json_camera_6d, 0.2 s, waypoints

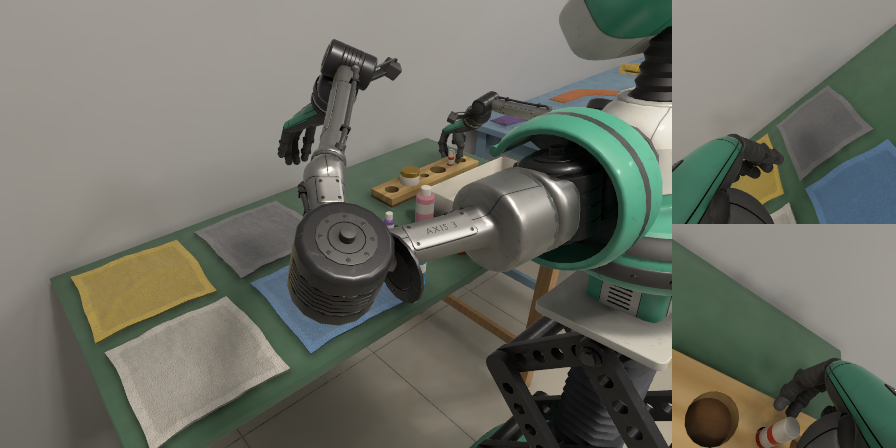R 364 -215 1526, 4 84 54, -47 -46 76, 42, tips 15 18 125, 23 75 126, 7 75 125, -10 40 66, -21 39 59. L -28 -102 856, 4 85 52, 62 39 -68, 96, tips 15 12 123, 21 -106 124, 4 -106 125, -13 -107 122, -28 -104 102. Base. Camera 694, -4 -85 -53
{"right": {"position": [0.364, -0.215, 1.526], "rotation": [-0.883, 0.278, -0.377, -0.467, -0.460, 0.755], "gripper": 0.042, "thumb": [0.015, 0.018, 0.125], "index": [0.023, 0.075, 0.126], "middle": [0.007, 0.075, 0.125], "ring": [-0.010, 0.040, 0.066], "little": [-0.021, 0.039, 0.059]}, "left": {"position": [-0.028, -0.102, 0.856], "rotation": [0.787, -0.348, 0.509, 0.616, 0.394, -0.682], "gripper": 0.096, "thumb": [0.015, 0.012, 0.123], "index": [0.021, -0.106, 0.124], "middle": [0.004, -0.106, 0.125], "ring": [-0.013, -0.107, 0.122], "little": [-0.028, -0.104, 0.102]}, "base": [0.000, 0.000, 0.000]}

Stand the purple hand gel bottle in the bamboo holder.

{"right": {"position": [0.363, -0.227, 1.519], "rotation": [-0.883, 0.278, -0.377, -0.467, -0.460, 0.755], "gripper": 0.050, "thumb": [0.015, 0.014, 0.125], "index": [0.023, 0.079, 0.126], "middle": [0.007, 0.079, 0.125], "ring": [-0.010, 0.040, 0.065], "little": [-0.021, 0.039, 0.059]}, "left": {"position": [-0.028, -0.102, 0.856], "rotation": [0.787, -0.348, 0.509, 0.616, 0.395, -0.682], "gripper": 0.096, "thumb": [0.015, 0.012, 0.123], "index": [0.021, -0.106, 0.124], "middle": [0.004, -0.106, 0.125], "ring": [-0.013, -0.107, 0.122], "little": [-0.028, -0.104, 0.102]}, "base": [0.000, 0.000, 0.000]}
